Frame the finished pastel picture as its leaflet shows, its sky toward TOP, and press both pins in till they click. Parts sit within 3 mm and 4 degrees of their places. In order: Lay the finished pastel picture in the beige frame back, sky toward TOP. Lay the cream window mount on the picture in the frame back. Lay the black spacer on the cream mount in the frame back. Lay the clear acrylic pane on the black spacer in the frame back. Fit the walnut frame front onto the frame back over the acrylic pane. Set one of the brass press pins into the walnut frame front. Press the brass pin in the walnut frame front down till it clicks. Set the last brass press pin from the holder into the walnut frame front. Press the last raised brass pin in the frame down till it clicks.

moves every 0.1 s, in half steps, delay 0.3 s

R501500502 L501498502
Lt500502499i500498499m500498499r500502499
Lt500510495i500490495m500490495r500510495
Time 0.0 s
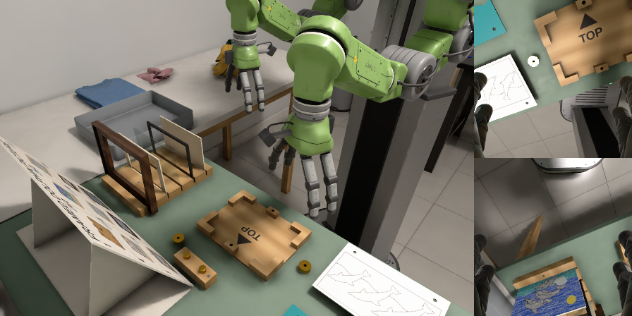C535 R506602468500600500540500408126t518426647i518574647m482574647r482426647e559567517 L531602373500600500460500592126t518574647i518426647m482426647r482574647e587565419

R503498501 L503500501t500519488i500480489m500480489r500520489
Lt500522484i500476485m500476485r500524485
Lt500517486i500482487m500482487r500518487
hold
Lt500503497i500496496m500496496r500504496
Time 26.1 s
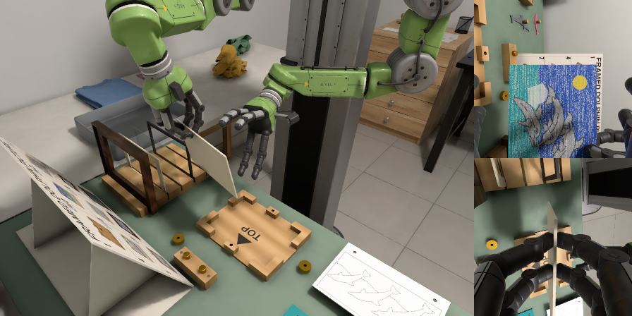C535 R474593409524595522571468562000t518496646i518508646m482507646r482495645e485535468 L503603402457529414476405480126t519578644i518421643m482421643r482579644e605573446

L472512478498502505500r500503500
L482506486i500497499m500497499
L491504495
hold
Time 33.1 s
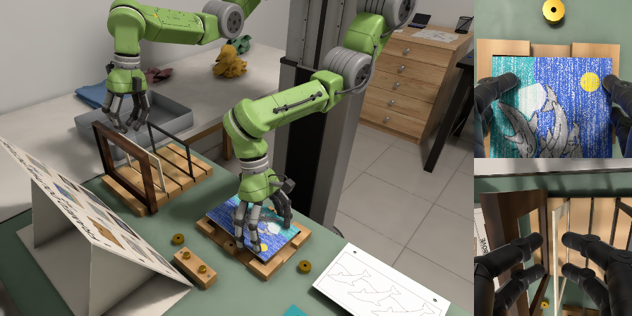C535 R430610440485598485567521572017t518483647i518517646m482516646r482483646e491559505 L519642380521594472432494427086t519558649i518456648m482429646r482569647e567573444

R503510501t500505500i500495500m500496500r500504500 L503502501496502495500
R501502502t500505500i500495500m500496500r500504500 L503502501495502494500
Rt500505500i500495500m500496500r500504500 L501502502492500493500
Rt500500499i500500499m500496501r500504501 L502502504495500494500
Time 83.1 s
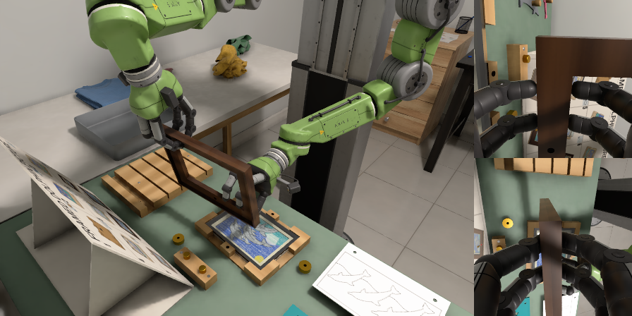C535 R471589393520595525559468574003t518492646i518511646m482511646r482492645e487529450 L499626380439523424486403481028t519523630i518479630m482479631r482522631e604578448

Lt500488493i500520488m500522488r500479489
Lt500483490i500525483m500526483r500474483
Lt500484491i500524485m500525484r500474484
Lm500525485r500475485
hold
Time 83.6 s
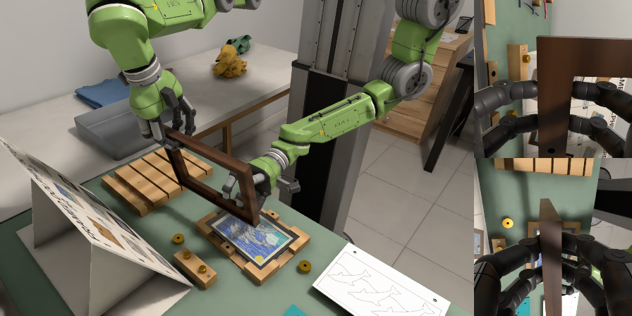C535 R471589393520595525559468574003t518492646i518511646m482511646r482492645e487529450 L499626380439523424486403481023t519521630i518481629m482481630r482520630e604578448

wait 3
L500496504
hold
hold
Rt500519491i500468481m500467480r500530482
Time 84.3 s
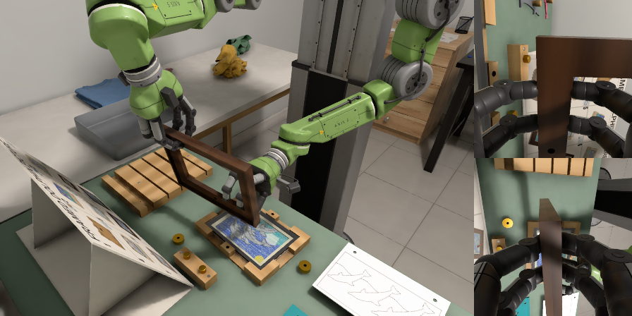C535 R471589393520595525559468574003t518492646i518511646m482511646r482492645e487529450 L499626380439524424486403481023t519520629i518481629m482481630r482520629e603578448

Rt500506497i500488495m500487495r500511495
Rt500499500i500501500m500501500r500499500
Rt500499500
Rt500499500i500501500m500501500r500499500
Rt500498500i500501500m500501500r500498500
Rt500494500i500505500m500504500r500493500
Rt500488500i500512499m500511499r500487500
Rt500486500i500513500m500514499r500485501
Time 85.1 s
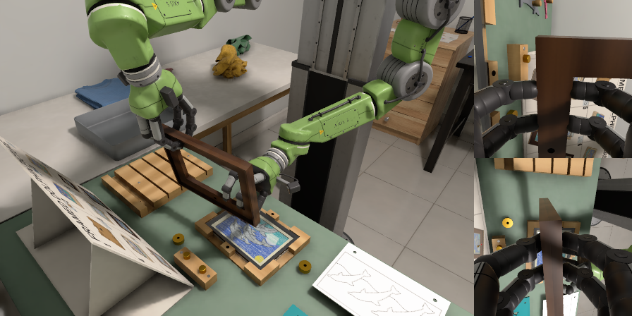C535 R471589393520595525559468574009t518489646i518514646m482515647r482490646e487529450 L499626380439524424486403481023t519520629i518481629m482481630r482520629e603578448

Ri500509500m500509500 L501498502
Ri500503500m500503500
hold
hold
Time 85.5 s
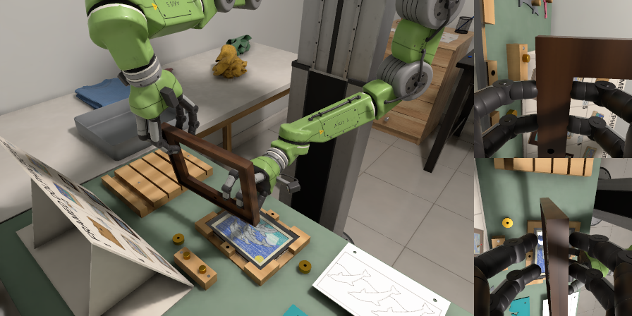C535 R471589393520595525559468574034t518476646i518525646m482526646r482477646e487529450 L499626380439523424486403481023t519520629i518481629m482481630r482519629e604578448

R497494504 L502500504
R495490504 L502504504
R489480505e494490496 L503510505t500486493i500525484m500526484r500476487
R485474510e491486500 L505516506502500499500
R482476518499502503500e494490510 L512516507506502495500e499500503
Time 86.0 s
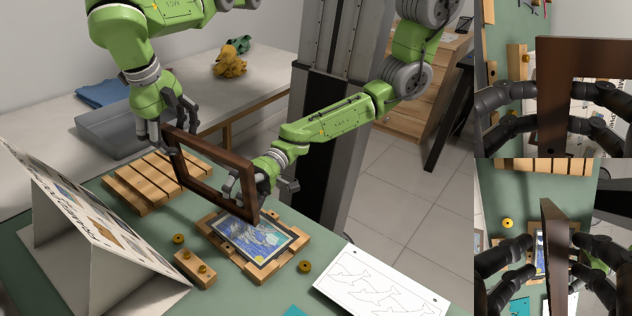C535 R471589393520595525559468574038t518473646i518527646m482527646r482473647e487529450 L499626380439523424486403481023t519520629i518481629m482481630r482519629e604578448

R478480528495502504500 L518514509514502487500
R477490545492502506500 L527510509523502478500
R476498556489502510500 L533502508530502470500
R477506562490502512500 L536498509534502465500
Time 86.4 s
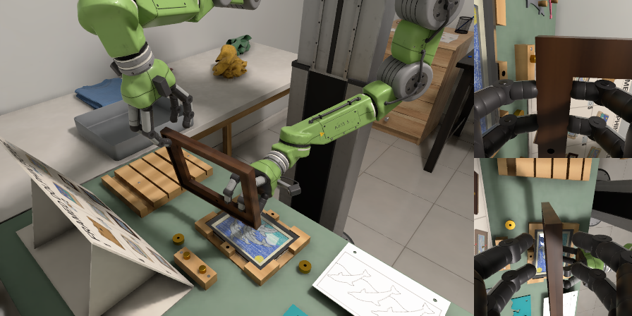C535 R468584395520595524560469574038t518473646i518527646m482527646r482473647e486527451 L500629381439526425484403479023t519520629i518481629m482481630r482519629e604578448

R477510567488504512500 L537498511538502464500
R475510568487504511500 L534502510539504461500
R474510566487504511500 L533502508539504461500
R475510563490504512500 L533502508540504463500e463490498
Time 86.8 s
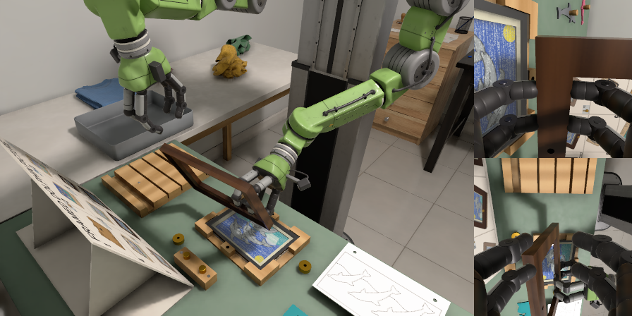C535 R462584405514598516563479575038t518473646i518527646m482527646r482473647e488532463 L507632382447553434465415461023t519520629i518481629m482481630r482519629e607571452

R479510562490504512500e520540559 L535502507540504463500e456502488
R483508551491502509500e517536549 L535502507539504461500
R488506539495502507500e513528536 L534506506537504462500
R492504524497502504500e507518519 L531514505535502463500
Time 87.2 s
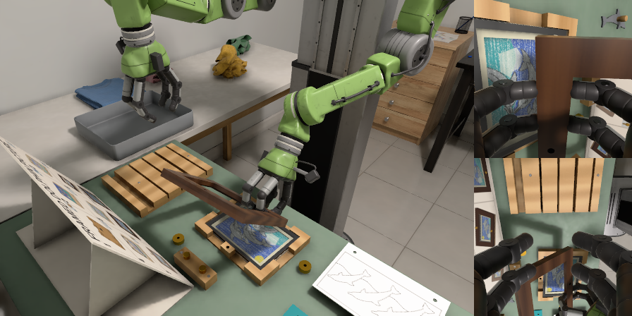C535 R457586419506600506567492574038t518473646i518527646m482527646r482473647e493540479 L515633384464582455443442441023t519520629i518481629m482481630r482520629e601565453

R496504511e502512508 L529524504534502465500
Re500506500 L523528502528500471500
L516528501521500479500
R504498503 L512520501513500485500
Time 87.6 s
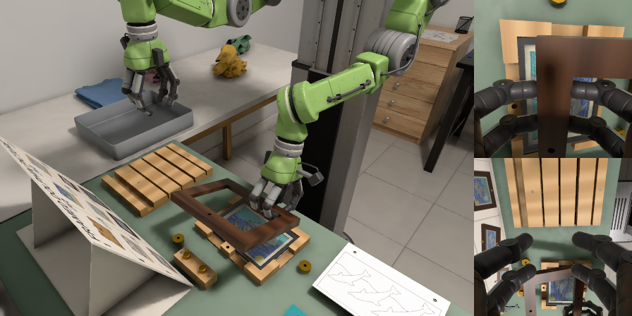C535 R453587427500600500568500573038t518473646i518527646m482527646r482473647e496547487 L523635387488597480430478432023t519520629i518481629m482481630r482520629e590563447

L508510503507500492500
hold
hold
hold
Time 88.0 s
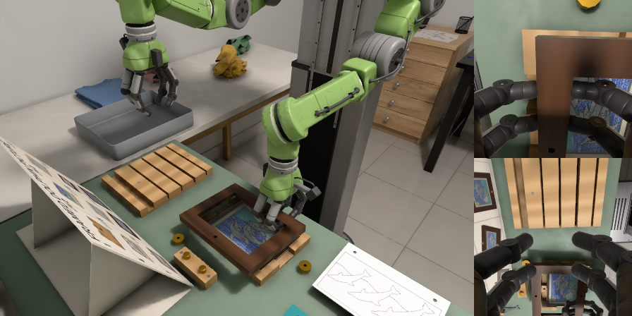C535 R453588427501600500569499573038t518473646i518527646m482527646r482473647e496547487 L526641387504600497428501431023t519520629i518481629m482481630r482520629e581563439

hold
hold
hold
L502498499
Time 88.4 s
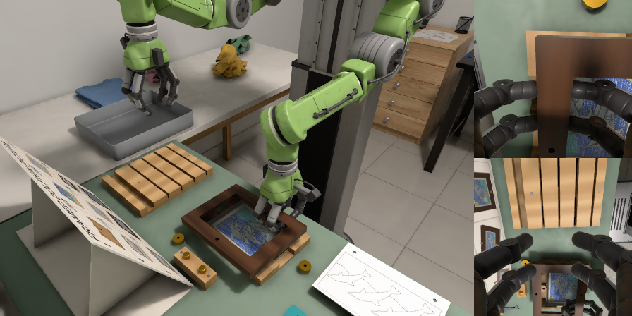C535 R453587428501600500569499573038t518473646i518527646m482527646r482473647e496547487 L527642388506600498428503431023t519520629i518481629m482481630r482520630e580563439

Li501525483m501525484r501475486
hold
L501500502
hold
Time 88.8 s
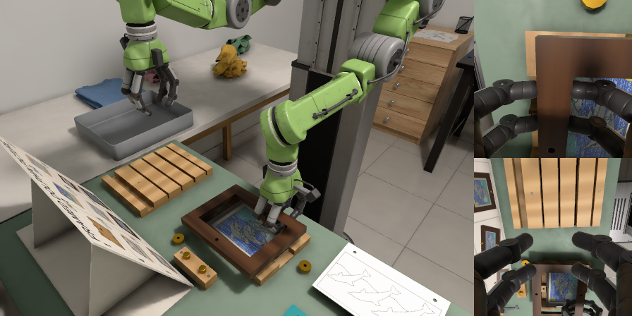C535 R453588428501600500569499573038t518473646i518527646m482527646r482473647e496547487 L527642387506600498428503431023t519520629i518481629m482481630r482520630e580563439

hold
L507498505502500499500
L513500509504500500500
L519502511506500499500
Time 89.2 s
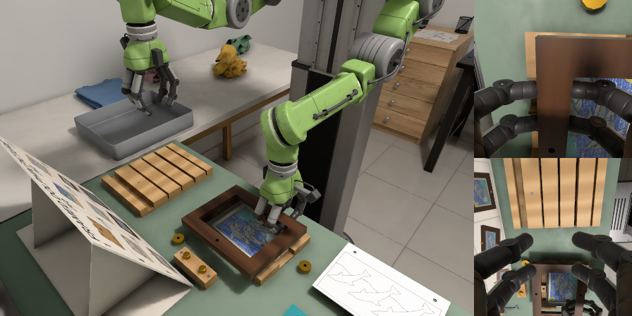C535 R453588428501600500569499573038t518473646i518527646m482527646r482473647e496547487 L527642387506600498428503431023t519520629i518481629m482481630r482520629e580563439

L520506510506500499500
L514508506
L508510503503500501500
L504506500
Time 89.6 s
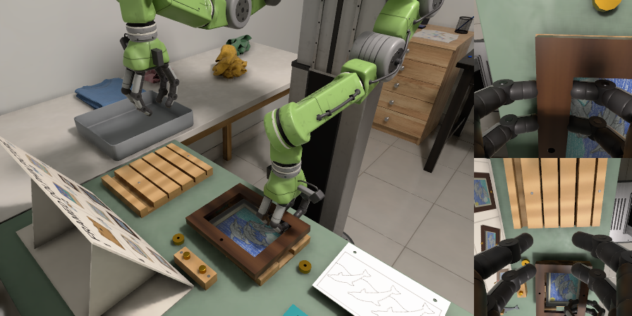C535 R453588428501600500569499573038t518473646i518527646m482527646r482473647e496547487 L530643389507600502428506431023t519520629i518481629m482481630r482520629e580563439

L505504497501500502500
L505504497502500504500
L504504498
L503504501502500504500
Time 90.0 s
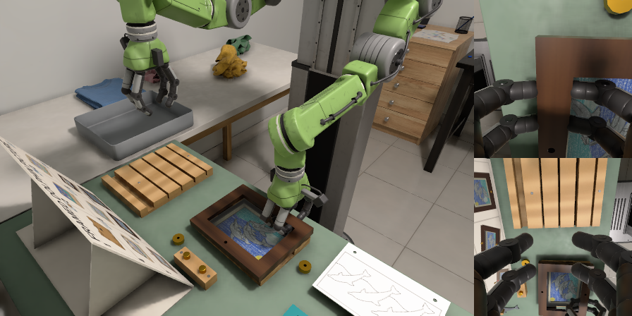C535 R453588428501600500569499573038t518473646i518527646m482527646r482473647e496547487 L532645389507600504428508431023t519520629i518481629m482481630r482520630e581563439

L504504503503500505500
L504504505
L505502506
L504502505497500504500
